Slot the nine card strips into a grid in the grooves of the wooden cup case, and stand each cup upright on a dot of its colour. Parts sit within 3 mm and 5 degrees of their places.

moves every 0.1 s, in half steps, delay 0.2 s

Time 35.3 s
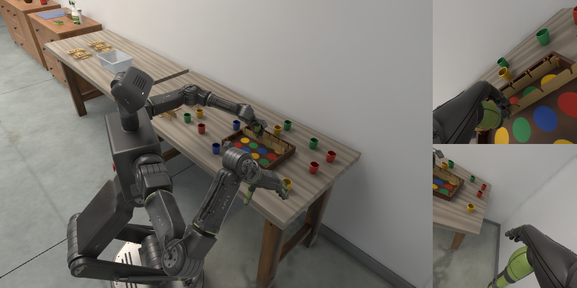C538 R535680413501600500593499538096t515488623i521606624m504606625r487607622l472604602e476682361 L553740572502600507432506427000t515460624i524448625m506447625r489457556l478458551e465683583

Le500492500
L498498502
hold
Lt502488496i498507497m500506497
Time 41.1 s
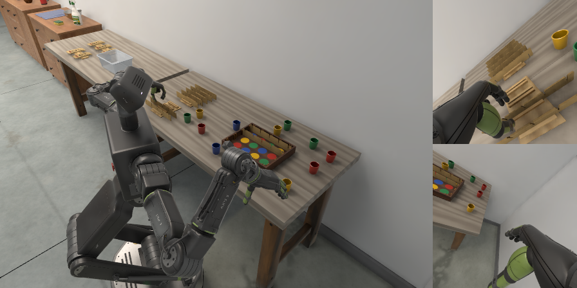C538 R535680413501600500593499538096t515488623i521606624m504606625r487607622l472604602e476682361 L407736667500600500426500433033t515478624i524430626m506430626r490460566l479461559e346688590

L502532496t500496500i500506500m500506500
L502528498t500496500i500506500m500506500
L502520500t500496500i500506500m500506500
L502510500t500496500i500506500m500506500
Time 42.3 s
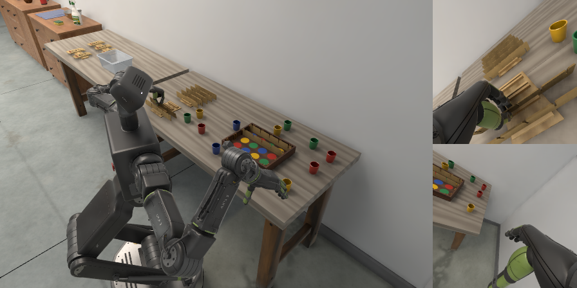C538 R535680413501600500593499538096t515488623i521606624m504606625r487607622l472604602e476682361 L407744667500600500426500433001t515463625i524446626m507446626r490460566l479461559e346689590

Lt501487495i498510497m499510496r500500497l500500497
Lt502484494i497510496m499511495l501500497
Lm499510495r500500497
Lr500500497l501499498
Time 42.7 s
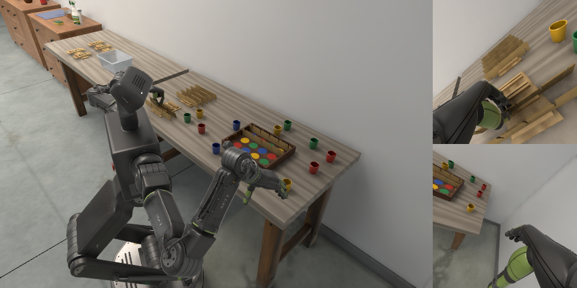C538 R535680413501600500593499538096t515488623i521606624m504606625r487607622l472604602e476682361 L407744667500600500426500433000t515461624i523448625m507448626r490460563l479461557e346689590

L500492498l501500498
L500482498r500500497l500500498
L500470498l500500498
L500460500
L500448500t501485494i499508497m499508496r500499497l500499498
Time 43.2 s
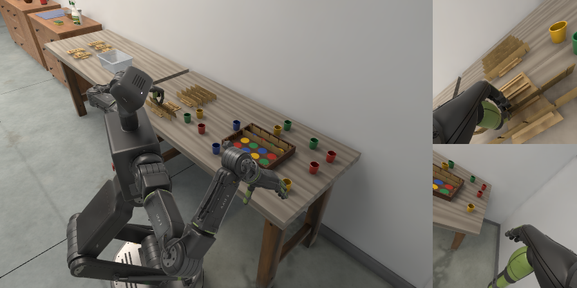C538 R535680413501600500593499538096t515488623i521606624m504606625r487607622l472604602e476682361 L407741666500600500426500433000t515461624i523448625m506448625r490460560l479461554e346688590

L502442500e502500502
L502452500
L502470500r500499499l500499499
L502486500
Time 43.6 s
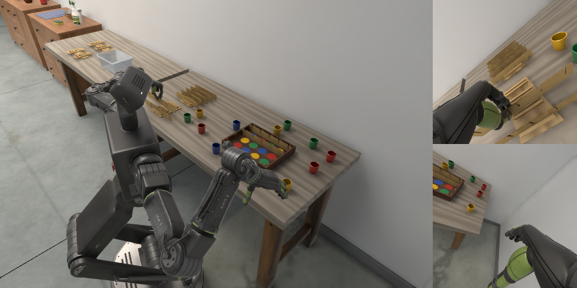C538 R535680413501600500593499538096t515488623i521606624m504606625r487607622l472604602e476682361 L407730666500600500426500433000t515461624i524448625m506449626r490459557l478460552e346688590

hold
Lr500499499l500499499
hold
L504498498
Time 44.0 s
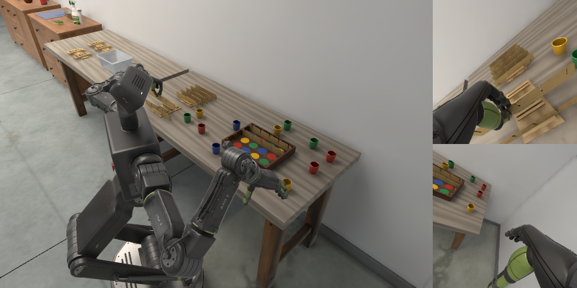C538 R535680413501600500593499538096t515488623i521606624m504606625r487607622l472604602e476682360 L407728666500600500426500433000t515461624i524448625m506449626r490458556l478458551e346687590

L512498492
L524496484
L546494468
L566492453
L579492441502500500500
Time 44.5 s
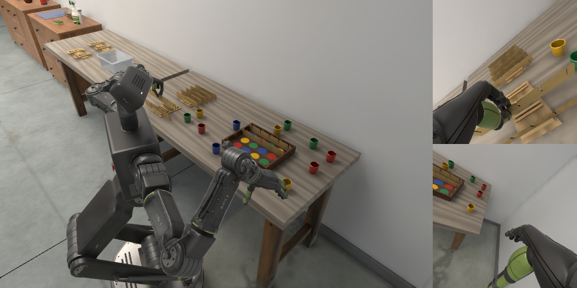C538 R535680413501600500593499538096t515488623i521606624m504606625r487607622l472604602e476682360 L410727664500600500426500433000t515461624i524448625m506449626r490458556l478458551e346687590

L587490435e512496512
L591490433e520498520
L591490435
L589492435
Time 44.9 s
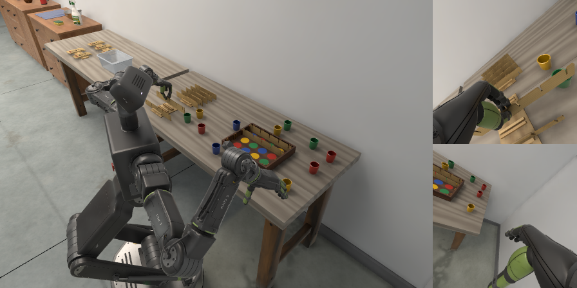C538 R535680413501600500593499538096t515488623i521606624m504606625r487607622l472604602e476682361 L428726651500600501426501433000t515461624i524448625m506449626r490458556l478458551e348685592

L589490435500500498500
L591492435
L591492437
L593494439502500500500
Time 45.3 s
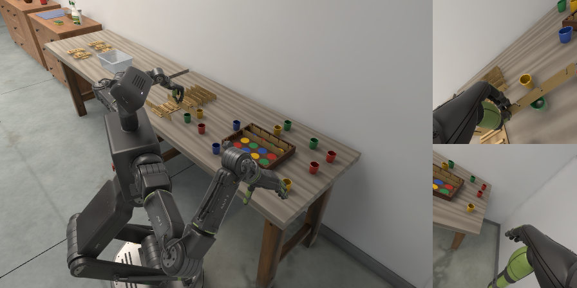C538 R535680413501600500593499538096t515488623i521606624m504606625r487607622l472604602e476682361 L447724636501600501426502433000t515461624i524448625m506449626r490458556l478458551e357682600

L593494439
L591496437
L589498435
L589500433502500498500
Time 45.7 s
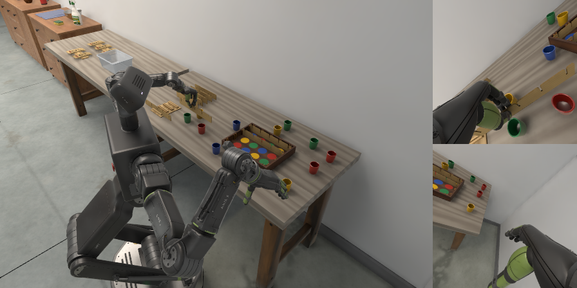C538 R535680413501600500593499538096t515488623i521606624m504606625r487607622l472604602e476682361 L468723622501600502426502433000t515461624i524448625m506449626r490458556l478458551e374680609

Re500500498 L587500433e604484521
L585500431e610480513
L585500431502500500500
L585504429502500500500
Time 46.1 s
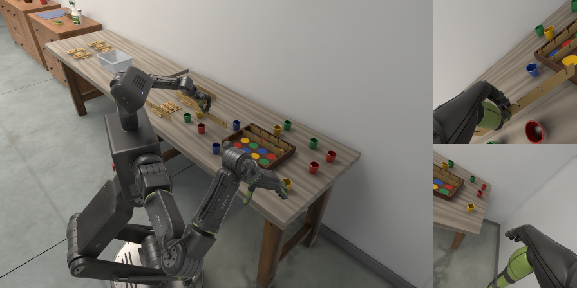C538 R535680413501600500593499538096t515488623i521606624m504606625r487607622l472604602e476682361 L487723607501600503426503433000t515461624i524448625m506449626r490458556l478458551e397677614

L585504431
L585502433
L585502433502500498500e608492471
L583504431e604490463
